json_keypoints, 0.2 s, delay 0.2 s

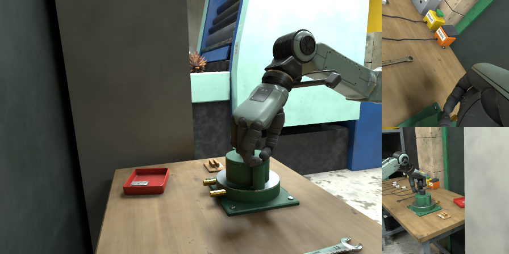R 690 155 915, 5 -10 -99, 86 51 -1, 1, tips 22 40 128, 24 70 131, 8 52 82, -13 49 74. Camera 896 643 1110, -14 -97 -21, -99 15 -5
{"arm": {"points": [684.1, 166.9, 1033.8, 681.1, 149.6, 914.6, 699.6, 160.7, 914.5], "thumb": [22.2, 40.3, 128.4], "index": [24.2, 69.8, 130.6], "middle": [8.2, 51.9, 82.3], "ring": [-13.4, 48.7, 74.1]}}

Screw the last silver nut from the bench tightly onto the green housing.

{"arm": {"points": [680.8, 162.9, 1034.0, 685.2, 147.1, 914.7, 697.5, 162.8, 914.8], "thumb": [23.2, 46.8, 126.0], "index": [25.3, 63.4, 127.5], "middle": [8.3, 52.3, 81.0], "ring": [-13.5, 49.1, 73.0]}}
